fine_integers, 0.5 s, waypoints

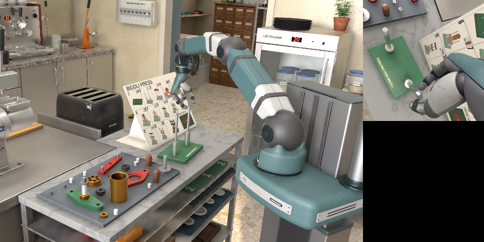R 0 -615 209, -50 33 -80, 67 -44 -60, 11, tips 15 28 124, 15 66 126, 6 44 74. Base. Camera 809 715 670, -48 -82 -33, -87 49 6
-6,-61534,20938,-22380,-12113,4062,1129,1528,2841,12430,1517,6582,12560,634,4358,7395,0,0,0

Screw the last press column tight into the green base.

-95,-61177,20963,-12934,-23961,8015,1093,1563,2880,12431,1491,6502,12559,628,4367,7417,5,0,2
